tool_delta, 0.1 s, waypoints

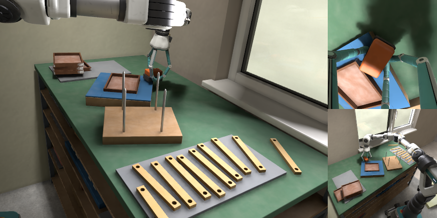R -9 432 1185, -10 99 5, 52 9 -85, 36, tips 0 -42 199, 5 15 194, -5 15 194. Base. Camera 1290, 4 44 90, 100 -8 0

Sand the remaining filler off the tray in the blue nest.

R479498502500500500486t500533492i486480491m514480491 B500500500
